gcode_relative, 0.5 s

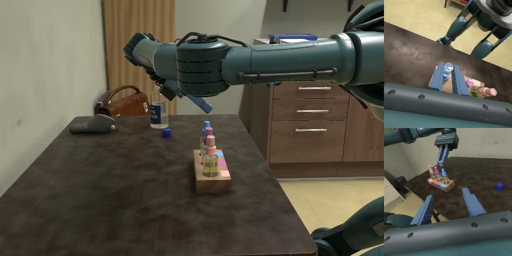R 400 -174 907, 23 94 -25, 97 -24 -1, 58. L 447 106 886, -59 -44 -67, -62 78 3, 17. Base. Camera 51 946 1111, 44 -85 -29, -89 -46 0

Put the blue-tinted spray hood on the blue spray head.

T2 G91 G1 X-1.5 Y-4.9 Z-2.1 A-1.7 B0.5 C-0.4 S11.4
